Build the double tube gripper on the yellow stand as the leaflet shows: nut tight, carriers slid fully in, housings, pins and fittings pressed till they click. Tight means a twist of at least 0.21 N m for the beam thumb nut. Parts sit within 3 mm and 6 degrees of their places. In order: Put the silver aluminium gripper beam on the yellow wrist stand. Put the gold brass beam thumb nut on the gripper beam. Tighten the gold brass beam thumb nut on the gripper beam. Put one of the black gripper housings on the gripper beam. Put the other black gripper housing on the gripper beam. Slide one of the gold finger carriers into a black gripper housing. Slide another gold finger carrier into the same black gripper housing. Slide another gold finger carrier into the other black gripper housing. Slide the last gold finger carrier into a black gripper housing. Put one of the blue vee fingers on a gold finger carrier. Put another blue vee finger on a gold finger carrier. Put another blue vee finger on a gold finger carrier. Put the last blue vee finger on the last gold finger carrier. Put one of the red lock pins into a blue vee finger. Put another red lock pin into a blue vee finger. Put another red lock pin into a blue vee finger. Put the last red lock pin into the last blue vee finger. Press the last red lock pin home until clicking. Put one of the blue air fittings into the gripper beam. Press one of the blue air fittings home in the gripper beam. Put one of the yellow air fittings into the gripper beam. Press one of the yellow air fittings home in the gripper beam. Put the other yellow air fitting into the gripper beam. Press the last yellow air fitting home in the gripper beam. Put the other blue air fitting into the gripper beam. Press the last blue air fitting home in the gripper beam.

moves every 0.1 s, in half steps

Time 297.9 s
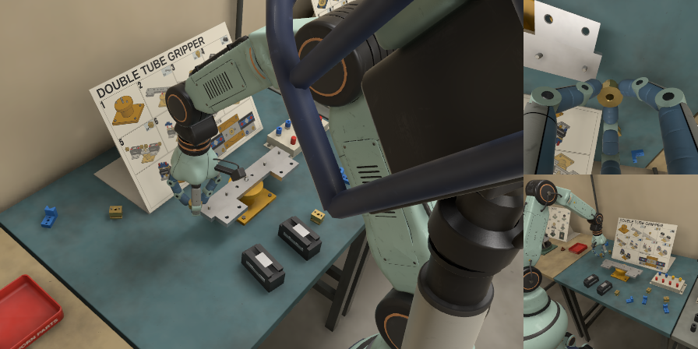C543 R484689432499600500429499430022t500480646i516509646m484509646e533573384

R566480575500410500500
R569482577499414498500
R570486581502418499500
R570494582502424499500
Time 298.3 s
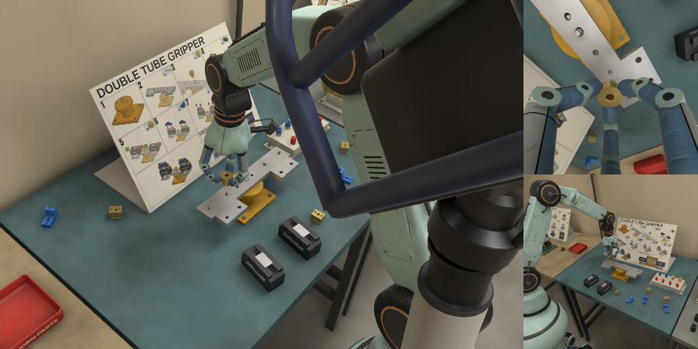C543 R498686447499600500477500403022t500480646i516509646m484509646e539573389

R566504575502434499500
R550518558500452500500
R530524535500470500500
R513518515
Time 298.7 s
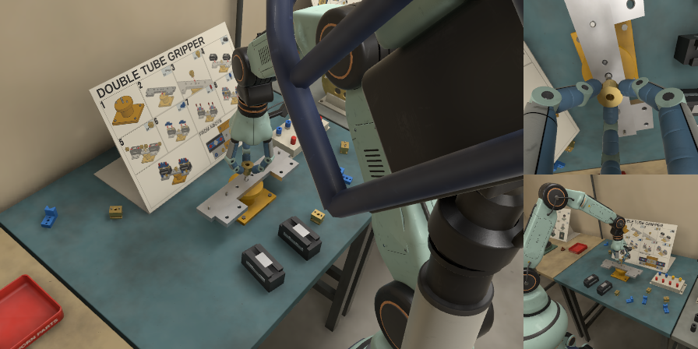C543 R509690460500600499515499401022t500480646i516509646m484509646e541576397

R503506503502496499500
Rt500510495i487491493m513493494
R500500500502500499500
hold
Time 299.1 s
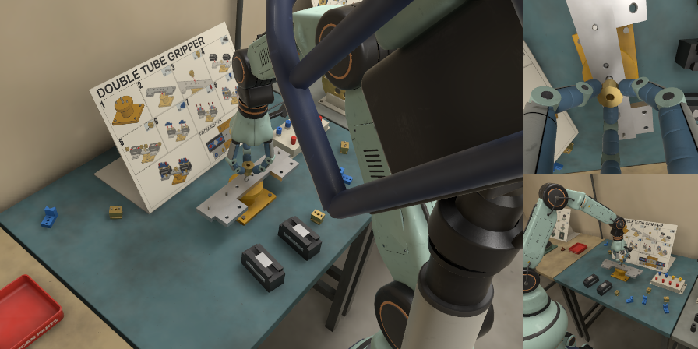C543 R509690461500600500516500401022t500480646i516509646m484509646e541577397

hold
R500502500
R498506501
R498508501
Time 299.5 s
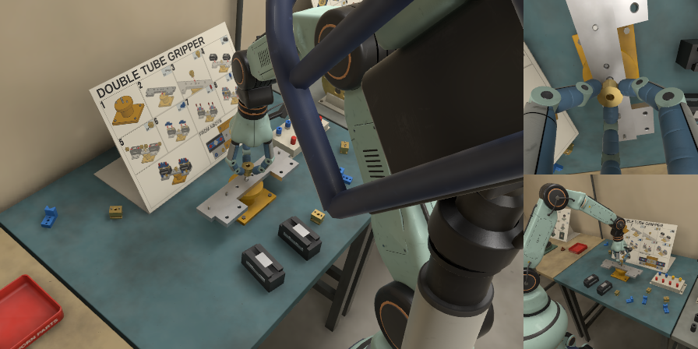C543 R509691461500600500516500401021t500480646i516509646m484509646e541577397

R498506501
R498508501
R498508501
R501508502
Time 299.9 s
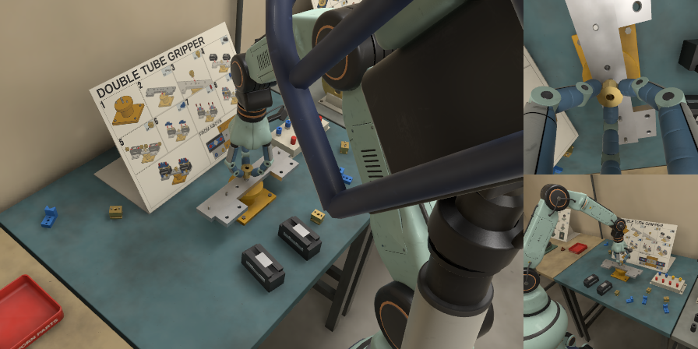C543 R509692461500600500516500401021t500480646i516509646m484509646e541578398

R500508500
R500500500
hold
hold
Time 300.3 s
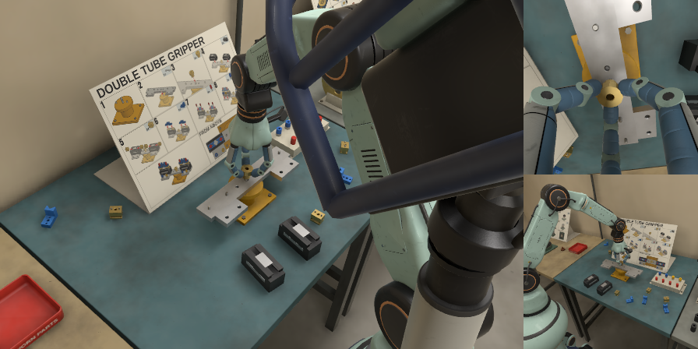C543 R509693461500600500516500401022t500480646i516509646m484509646e541578398

hold
hold
hold
R500498500499546498500
R500498500499590498500t500512495i485491492m514492492
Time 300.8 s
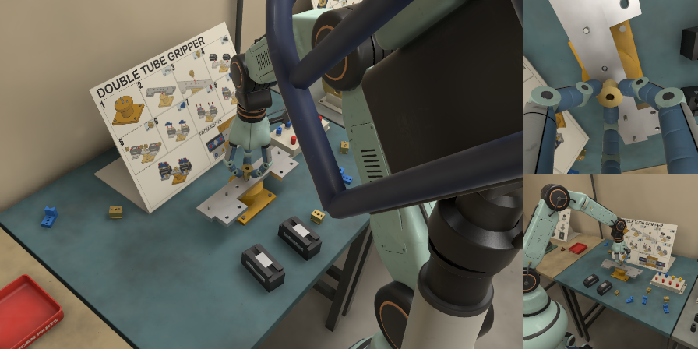C543 R509693461501600500493500400022t500480646i516509646m484509646e540578398

R501500502502606499500i484491492m515491492
R501500502502610499500
R500500500502610499500i484490491
R500500500500610500500
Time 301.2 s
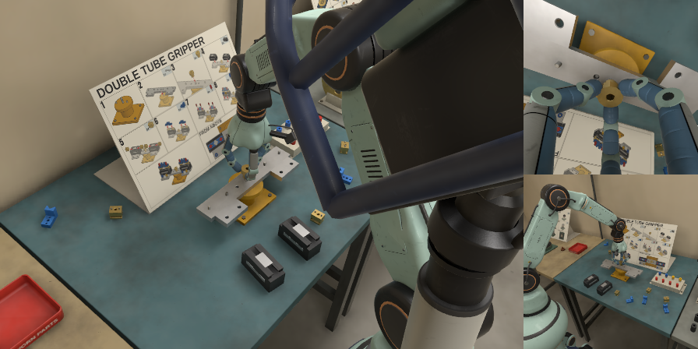C543 R509693461500600500429501429021t500481646i516509647m484509646e540578398

R500500500500608500500
R500500500500608500500
R500500500502610499500
R501500502502608499500
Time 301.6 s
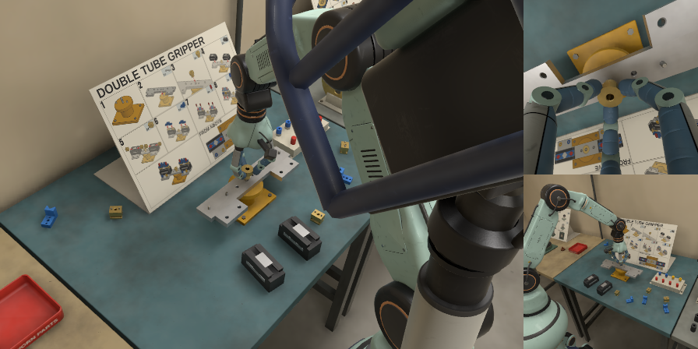C543 R509693461500600501401500514021t500481646i516509647m484509646e541578398

R500500500500610500500
R500498500500608500500
R500498500500608500500
R500500500500608500500
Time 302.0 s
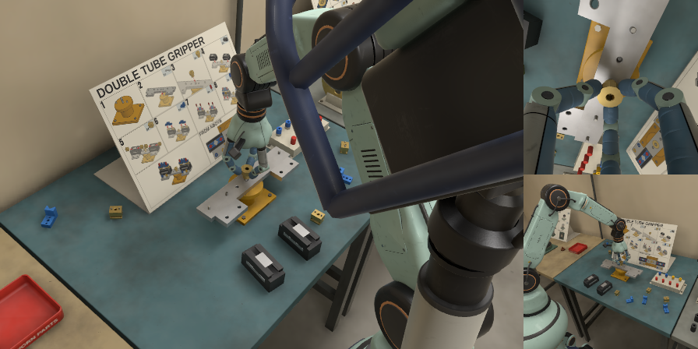C543 R509693461500600500433500575021t500481646i516509647m484509646e541578398

R500500500500610500500
R500500500500608500500
R500500500502608499500
R502500499502610499500
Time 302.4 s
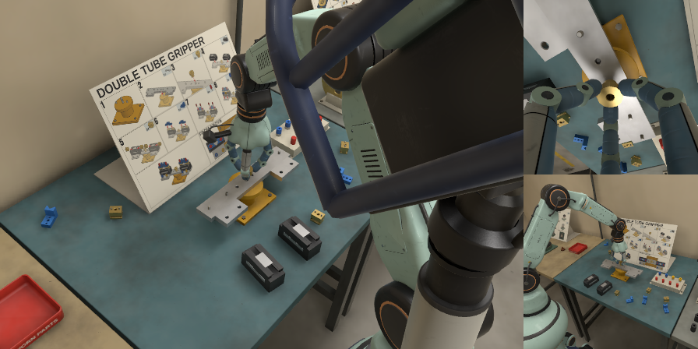C543 R509693461500600501519499598021t500481646i516509647m484509646e540578398

R500498500500608500500
R500500500500608500500
R500500500500608500500
R500500500502608499500
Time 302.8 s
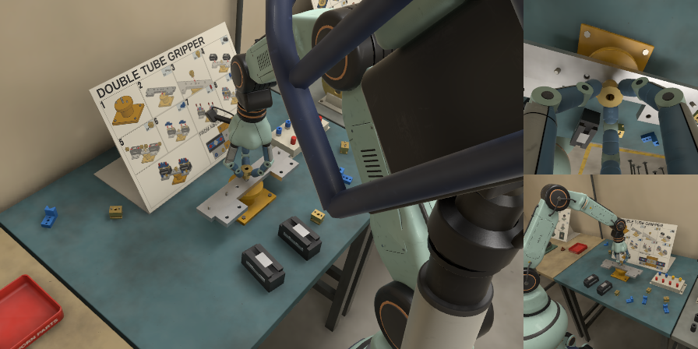C543 R509693461500600500585500553021t500481646i516509647m484509646e541578398

R500498500502608499500
R500500500500608500500
R500500500500608500500
R500500500499608498500
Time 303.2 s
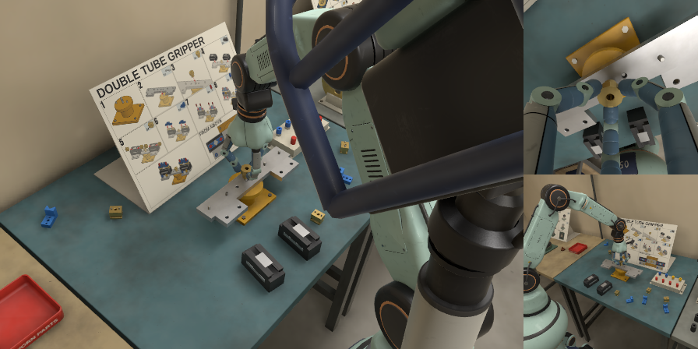C543 R509693461500600500599500485021t500481646i516509647m484509646e541578398

R500500500502608499500
R500500500502602499500
R500498500500566500500
hold
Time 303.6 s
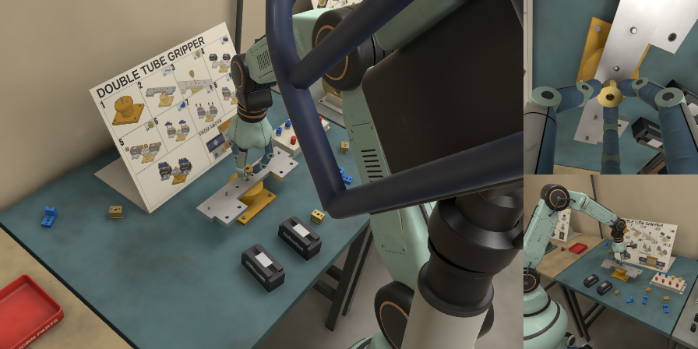C543 R509693461500600500566500425021t500481646i516509647m484509646e541578398

hold
hold
R500508500500500500500t500506497i492495496m508496496
R500514500500494500500t500501500i499500500m501500500
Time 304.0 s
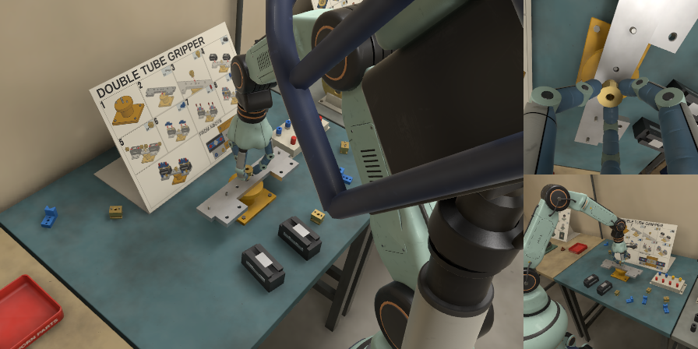C543 R509693461500600500566500425022t500480646i516509647m484509646e540578399

R498510501500456500500t500498500i502501500m498501500
R501506502500414500500t500495500i504501500m497501500
R501504502500394500500
R500500500500390500500t500498500m498501500
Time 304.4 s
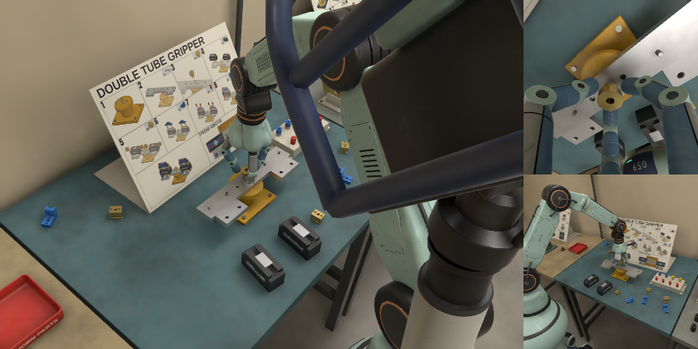C543 R509695461500600501598500479030t500476646i519511647m480511646e540579399

R499500498498392501500
R500500500498392501500t500501500
R500500500498392501500t500500501i502502500m499501500
R500500500500392500500t500499501
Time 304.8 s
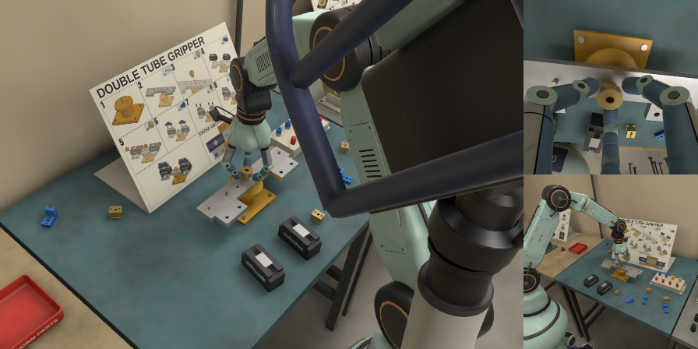C543 R509694461501600500583500556031t500476646i520511647m479512646e540579399

R500500500500390500500
R500500500498390501500t500499500
R500500500498392501500
R500500500498392501500
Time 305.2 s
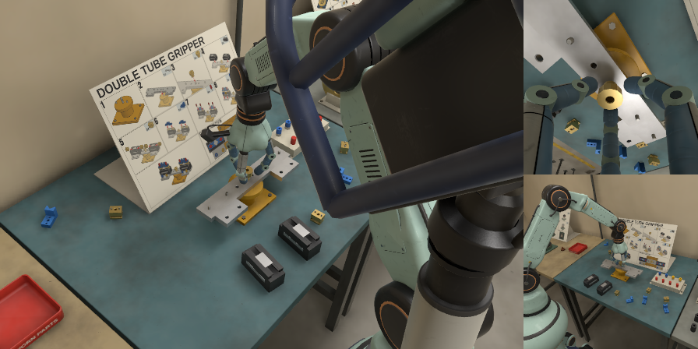C543 R509695461501600500525500597033t500475647i521513647m479512646e540579399

R500500500498392501500
R500500500498392501500
R500500500500392500500
R500500500501390502500
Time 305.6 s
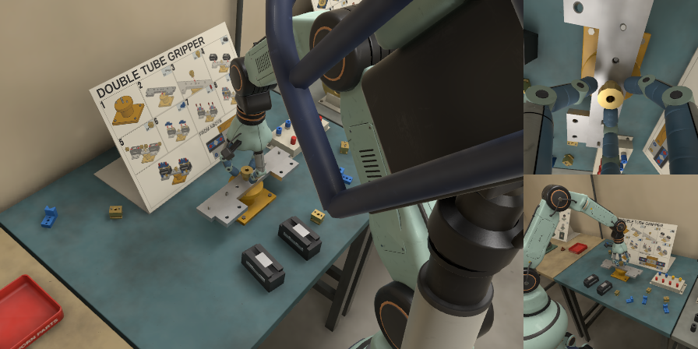C543 R509694461501600501438500579033t500475647i522513647m479512647e540579399

R500500500498390501500
R500500500498392501500
R500500500500392500500
R500500500500390500500
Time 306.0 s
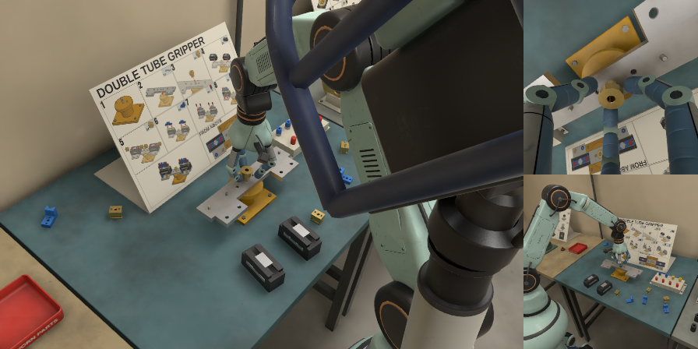C543 R509694461500600501400500509033t500475647i522513647m479512647e540579399

R500500500498390501500
R500500500498392501500
R500500500500392500500
R500500500500390500500
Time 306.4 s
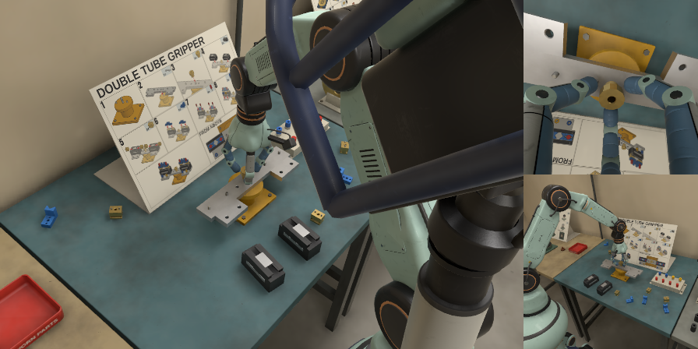C543 R509694461500600500425500433033t500475647i522513647m479512647e540579399

R500500500500392500500
R500500500498392501500
R500500500498390501500
R500500500500398500500
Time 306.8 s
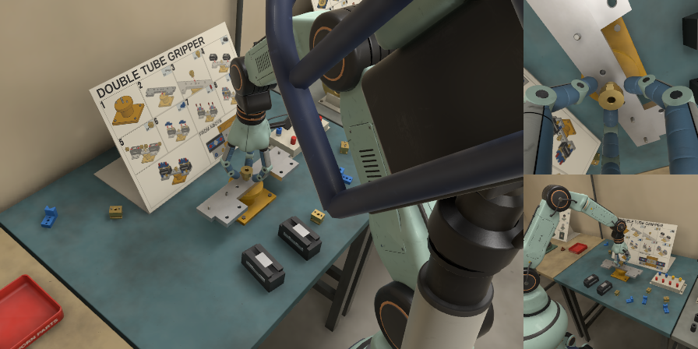C543 R509695461501600500497500400033t500475647i522513647m479512647e540579399

R500500500501436502500
hold
R500500500500496500500
Rt500505500i495497500m504498500
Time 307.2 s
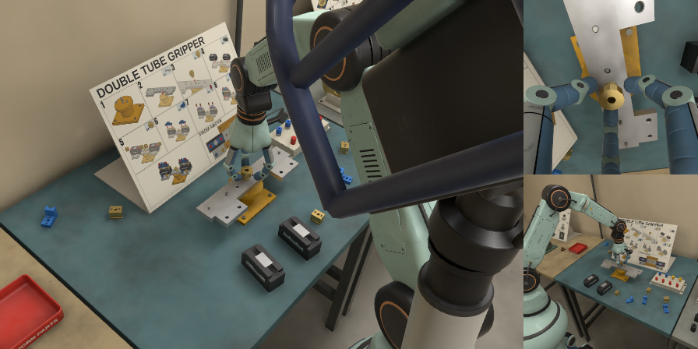C543 R509694461500600500516500401033t500475647i521513647m479512646e540579399

hold
Rt500505500m504498500
Rt500505500m504497500
Rt500505500i500500499m501500500
Rt500502499i495497498m504498498
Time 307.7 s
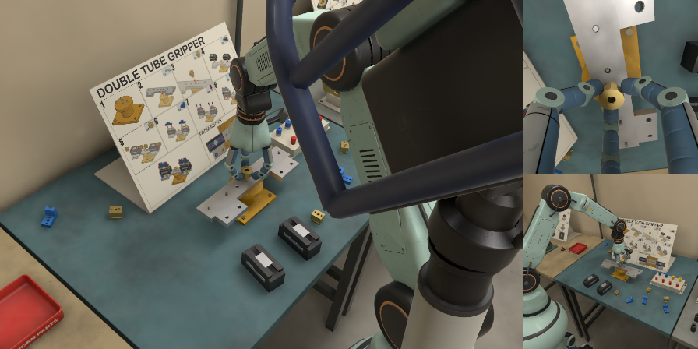C543 R509694461500600500516500401024t500482647i518511647m483511647e540579399

Rt500507497i488493495m510494495
Rt500511494i483490491m516490491
R500500500500508500500t500512494i483490491m517490491
R500500500500546500500m516491491
R500500500500586500500t500512494
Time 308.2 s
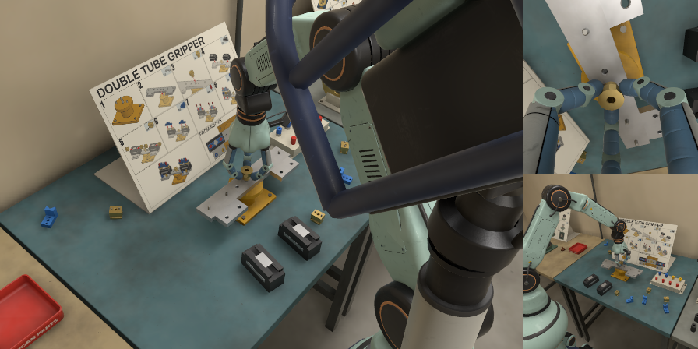C543 R509695461500600500493500400021t500482646i517509646m484510646e540579399

R500500500502604499500
R500500500502608499500i483491491m514490492
R500498500500608500500
R500498500500608500500
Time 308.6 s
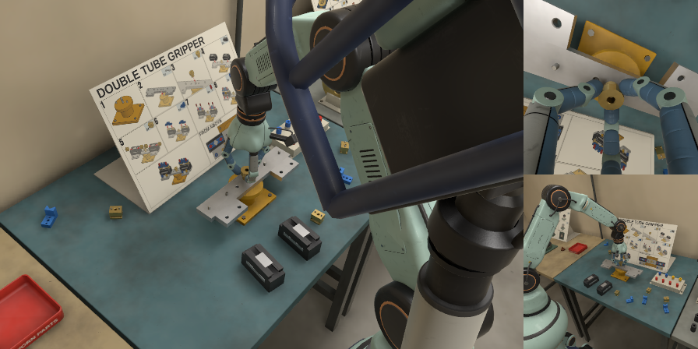C543 R509695461500600500423500436021t500482646i517509646m484510646e540579399

R500500500500608500500
R500498500500610500500
R501498502500608500500
R501500502501608497500
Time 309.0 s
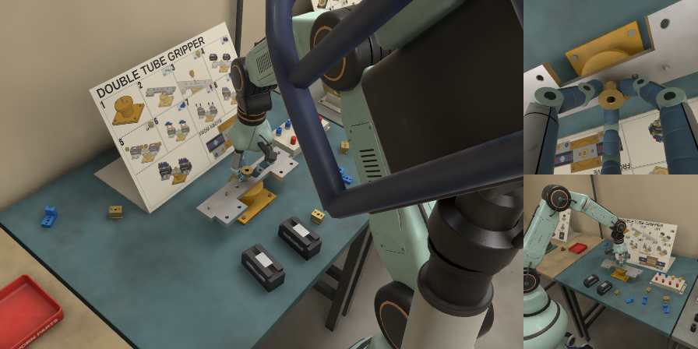C543 R509695461500600500401500512021t500482646i517509646m485510646e540579399

R500498500501608497500
R500498500500608500500m513489492
R500498500500610500500
R501498502502608499500
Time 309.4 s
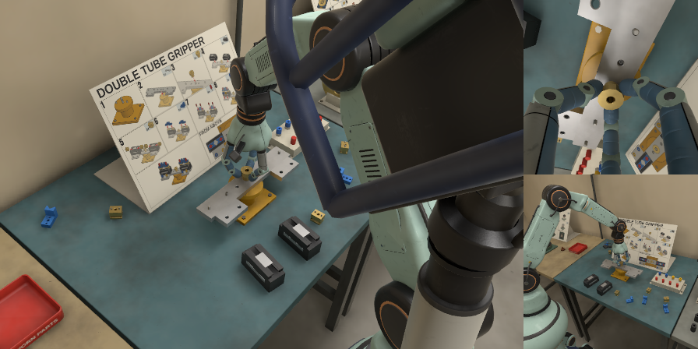C543 R509695461500600500432501574021t500482646i517509646m484510646e540579399

R501498502502608499500
R500498500502610499500
R500498500502610499500
R500498500500608500500
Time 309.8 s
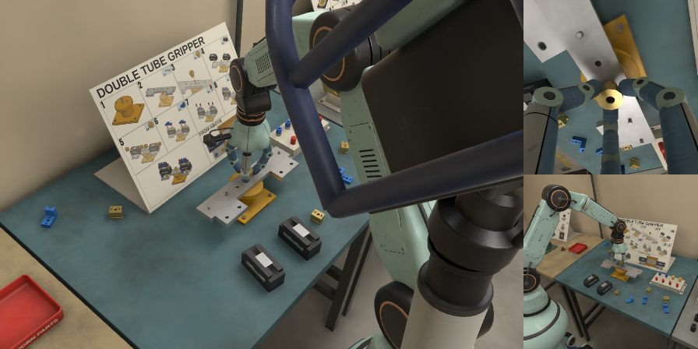C543 R509695461500600500517500599021t500481646i516509646m484509646e540579399

R500498500500608500500
R500498500502610499500
R500498500502608499500
R500498500500608500500
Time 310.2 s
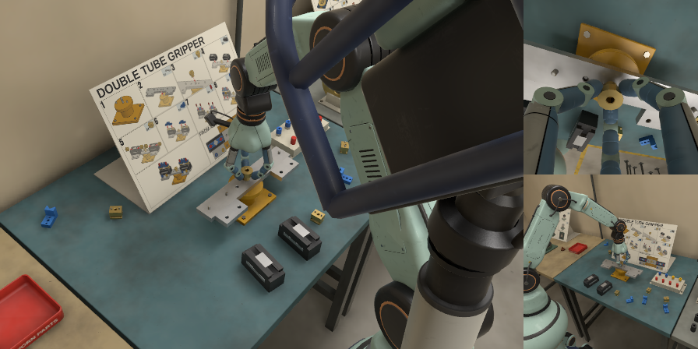C543 R509695461500600500583500556021t500482646i516509646m484509646e540579399

R500498500500608500500
R500498500501610497500
R500498500501608497500
R500498500502608499500i485492492
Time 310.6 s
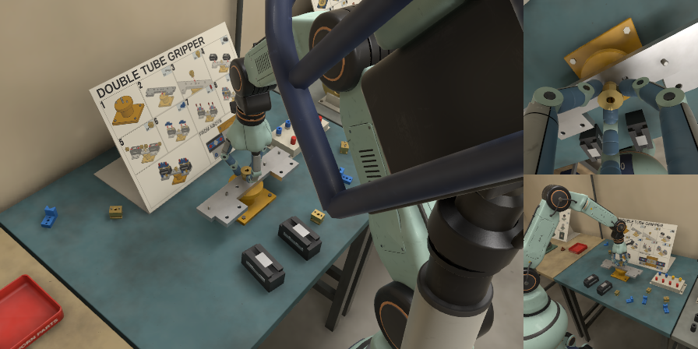C543 R509695461501600500598499478021t500482646i516509646m483509646e540579399

R500498500500608500500
R500498500500600500500
R500498500500564500500
R500498500502524499500
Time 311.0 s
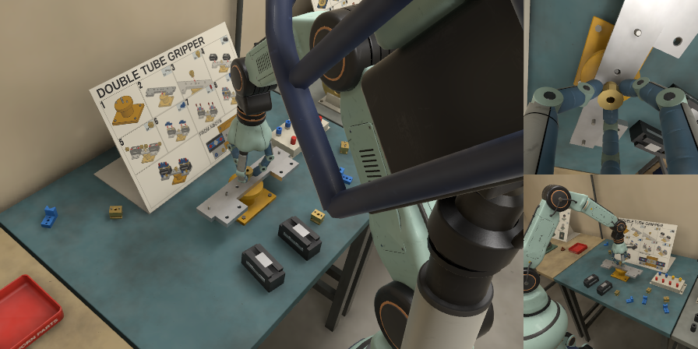C543 R509695461500600500569500428021t500482646i516510646m483509646e540579399

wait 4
R500496500
hold
hold
Rt500510495i489493494m511492494
R500498500500492500500t500503498i496498498m504497498
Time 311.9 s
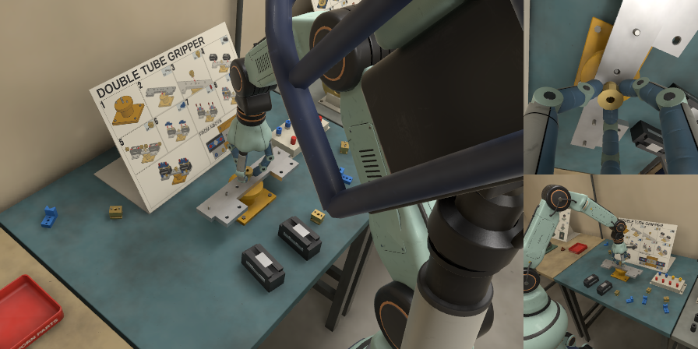C543 R509695461501600501569500428021t500482646i516510646m483509646e540579399

R500498500498454501500t500499500i501501500m499501500
R500498500498414501500t500497500i503502500m498502500
R500500500500396500500t500495500i504502500m497503500
R500500500500392500500m497502500
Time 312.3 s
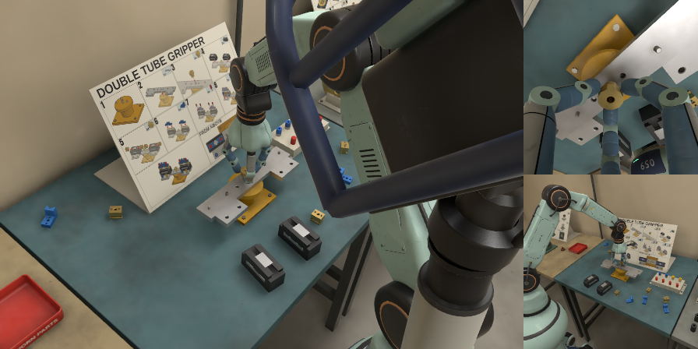C543 R509695461500600500593500463027t500479646i518511646m481510646e540579399

R500500500498390501500t500498500i502501500
R500500500498390501500t500499500i501500500
R500502500498390501500i501500500
R500500500498392501500
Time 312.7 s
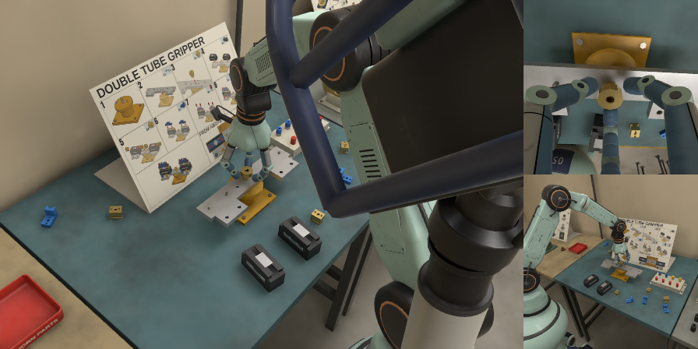C543 R509695461501600500586499552033t500476646i521512647m479512647e540579399

R500500500498392501500
R500500500501392502500
R500500500501390502500
R502500499498390501500
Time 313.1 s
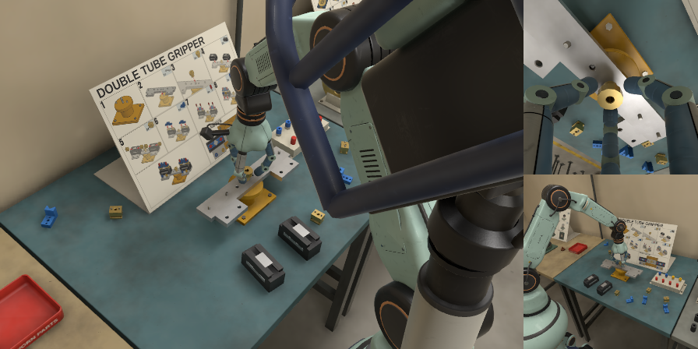C543 R509695461500600501522499598033t500476646i521513647m479512647e540579399

R500500500498390501500
R500500500500392500500
R500500500500392500500
R500500500498392501500
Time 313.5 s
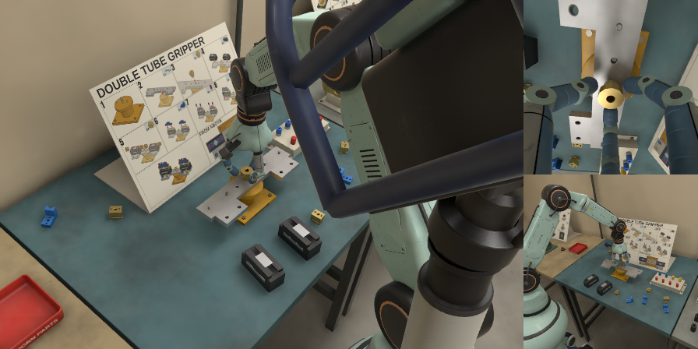C543 R509695461500600501452500588033t500476646i521513647m479512647e540579399

R500500500498392501500
R500500500500390500500
R500500500500392500500
R500500500500392500500
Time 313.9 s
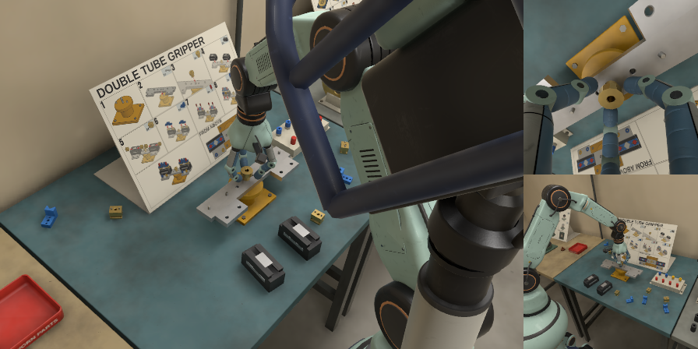C543 R509695461500600500401500515033t500476646i521513647m479512647e540579399

R500500500500392500500
R500500500498392501500
R500500500498390501500
R500500500500390500500
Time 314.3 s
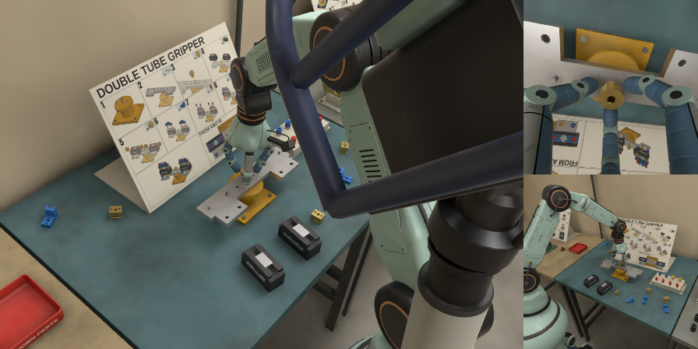C543 R509695461500600500421500438033t500476646i521513647m479512647e540579399

R500500500500390500500
R500500500500392500500
R500500500498392501500
R500500500498400501500
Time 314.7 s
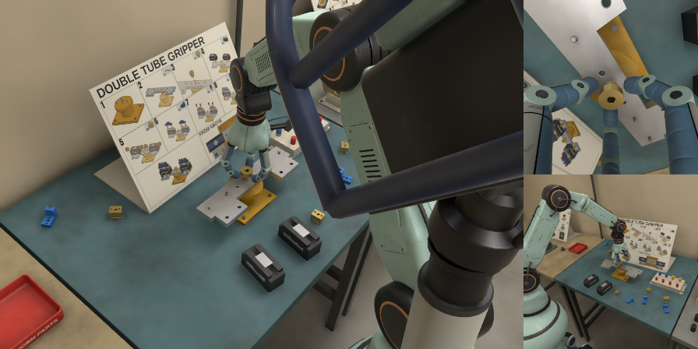C543 R509695461501600500491500400033t500476646i521513647m479512647e540579399

R500500500500436500500
hold
hold
R500500500500500500500t500504500i496497500m504498500
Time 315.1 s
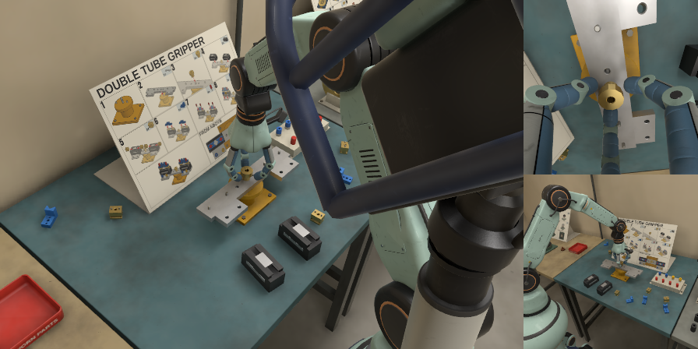C543 R509695461501600500519500402033t500476646i521513647m479512647e540579399

hold
Rt500504500i496497500m504498500
Rt500504500i495497500m504498500
Rt500504500i498499500m501500500
Rt500501500i498499499m502499499
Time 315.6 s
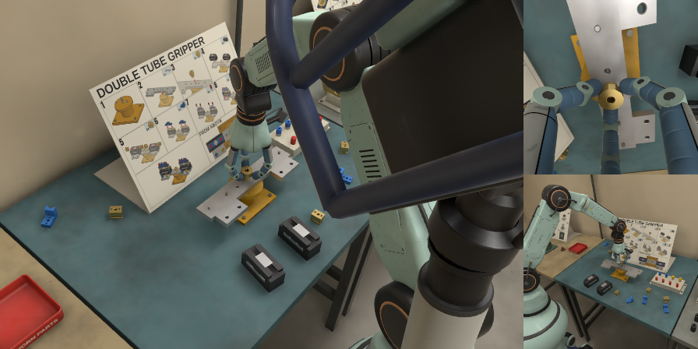C543 R509695461501600500520500402024t500480647i517510647m482510647e540579399

Rt500505498i492496496m508495496
Rt500509495i486492492m514492492
R500500500500508500500t500512494i483490491m517490491
R500500500500546500500i483491491
R500500500500586500500
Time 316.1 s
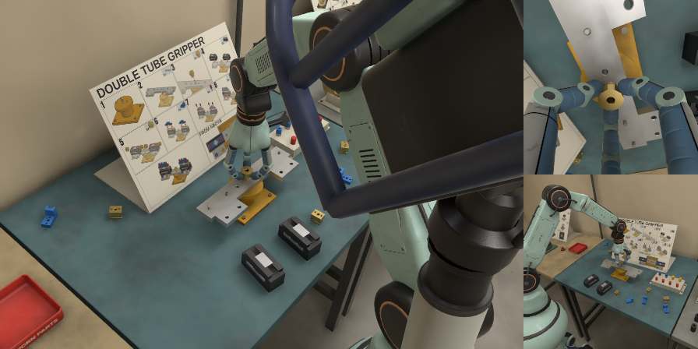C543 R509695461501600500496500400021t500482646i516508646m484510646e540579399

R500498500502606499500
R500498500502610499500i483493492
R500498500502610499500
R500498500500610500500
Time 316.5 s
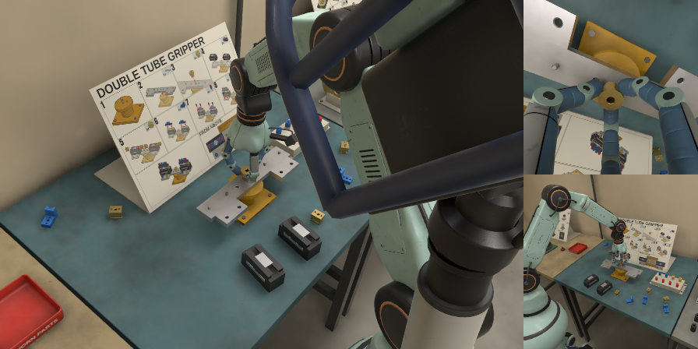C543 R509695461501600500424501435021t500482646i516508646m484510646e540579399

R498500501500610500500
R499500503502610499500
R501498502502612499500
R501498502500610500500
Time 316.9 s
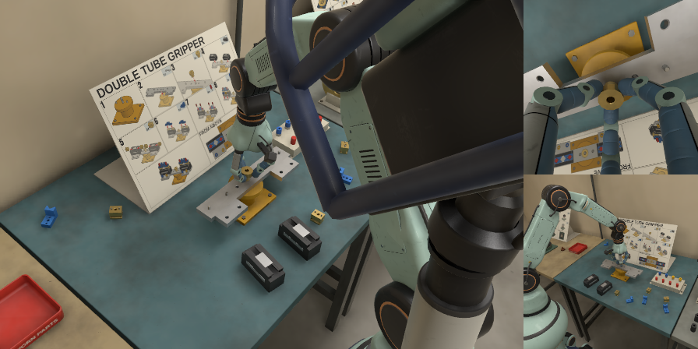C543 R509695461500600500401500512021t500482646i517508646m484510646e540579399

R501498502500610500500
R501498502502610499500
R501498502502610499500i482494491m514490492
R501498502502610499500
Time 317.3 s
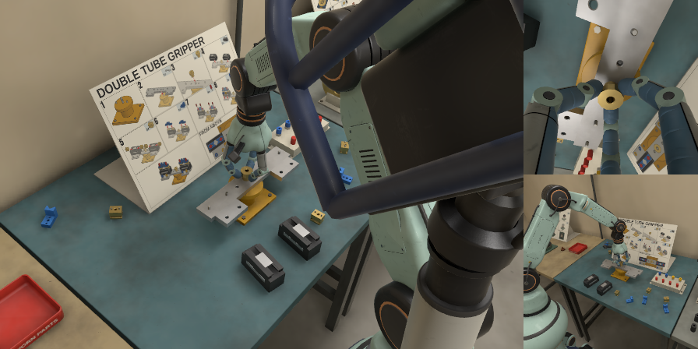C543 R509695461500600500434500575021t500482646i517508646m484510646e540579399

R501498502500610500500
R501498502500610500500
R503498501502612499500
R503498501501612497500
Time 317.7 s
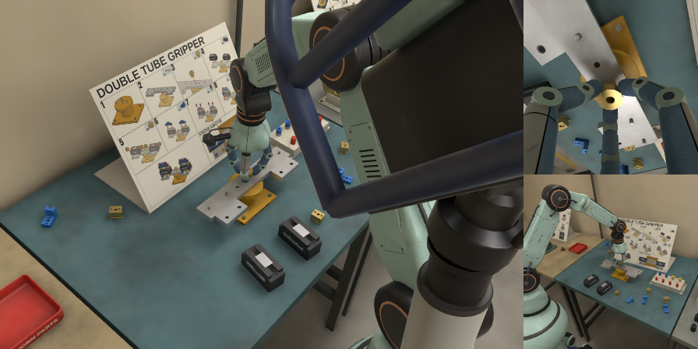C543 R508695461500600501521499598021t500481646i516508646m483509646e540579399

R502498499500610500500
R502498499500610500500
R502498499502610499500
R502498499501610497500
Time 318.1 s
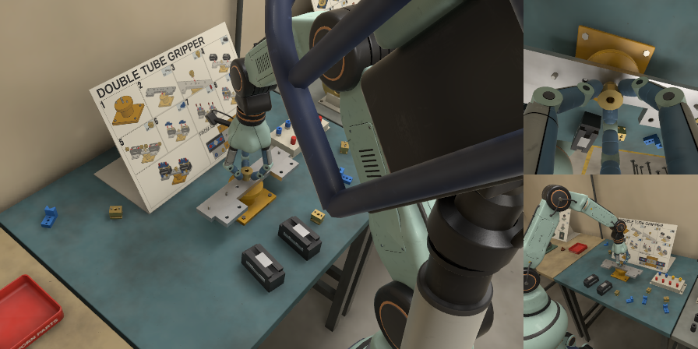C543 R508695461500600500580500560021t500482646i516508646m483509646e540579399

R502498499500610500500
R502498499500610500500
R502498499502610499500
R500498500501610497500
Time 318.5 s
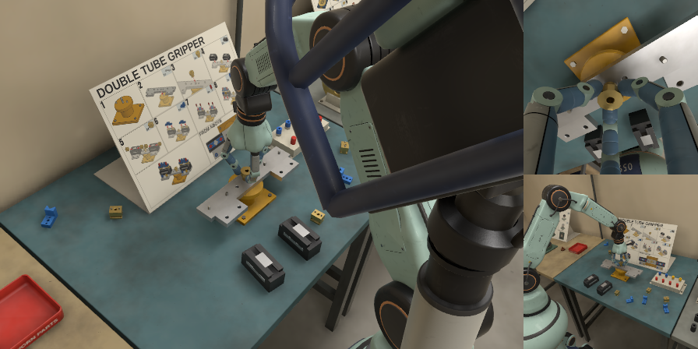C543 R509695461500600500598500482021t500482646i516508646m483509646e540579399

R499498498500612500500
R499498498500602500500
R500498500500564500500
R500498500500524500500
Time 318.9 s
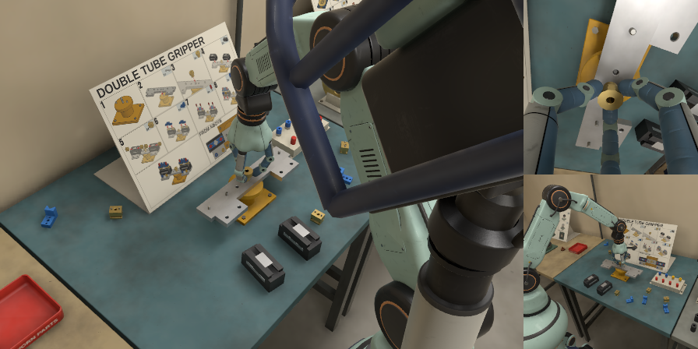C543 R509695461500600500563500422021t500482646i516509646m483509646e540579399

hold
hold
Rt500509496i487495494m512493494
R499500498500492500500t500503499i496498498m504498498
R499500498500454500500t500499500i501500500m499500500
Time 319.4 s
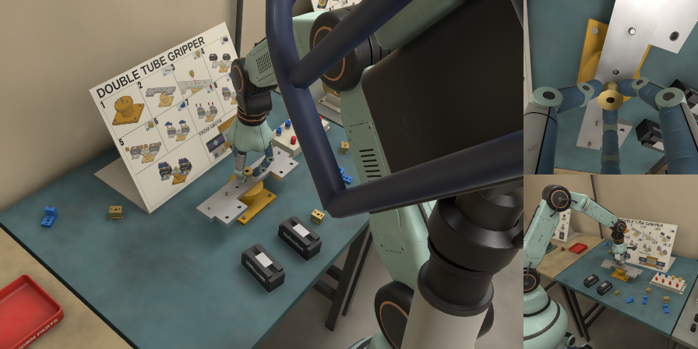C543 R509695461500600500563500423021t500482646i516509646m483509646e540579399

R499500498500414500500t500497500i503501500m497502500
R500500500500392500500t500496500i504502500m497502500
R500500500500390500500m497502500
R500500500498390501500i503502500
